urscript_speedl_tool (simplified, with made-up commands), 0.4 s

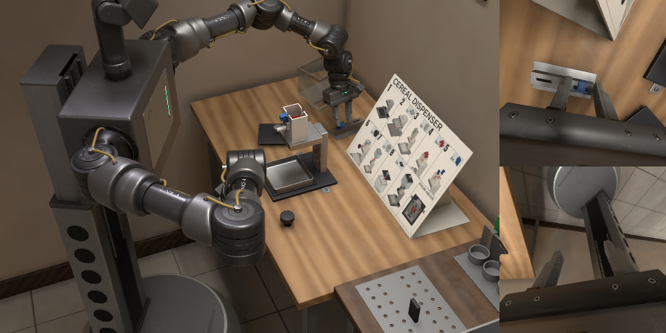R -144 1158 1202, -41 85 34, -64 0 -77, 68. L 245 1278 1767, 10 98 -17, -87 0 -48, 36. Base. Camera 1342, -3 64 77, 100 5 0

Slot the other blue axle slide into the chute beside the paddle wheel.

right: speedl(in_tool([0.000, 0.000, 0.000, 0.00, 0.00, 0.00]), a=5)
right: rq_move(97)
left: speedl(in_tool([-0.005, 0.000, 0.042, 0.00, 0.00, 0.00]), a=5)
left: rq_move(172)
set_base([0.000, 0.000, 0.000])
